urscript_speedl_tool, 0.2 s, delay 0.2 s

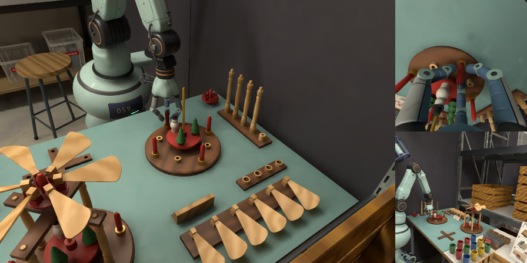R -84 559 791, 1 100 -6, 82 3 57, 22, tips 0 -19 147, 17 10 146, -17 10 146. Base. Camera 1432, 2 62 78, 100 -4 0

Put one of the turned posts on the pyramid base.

speedl(in_tool([-0.010, -0.004, -0.151, 0.00, 0.00, 0.00]), a=5)
rq_move(203)
set_thumb([0.000, 0.000, 0.000])
set_index([0.000, 0.000, 0.000])
set_middle([0.000, 0.000, 0.000])
set_base([0.000, 0.000, 0.00])
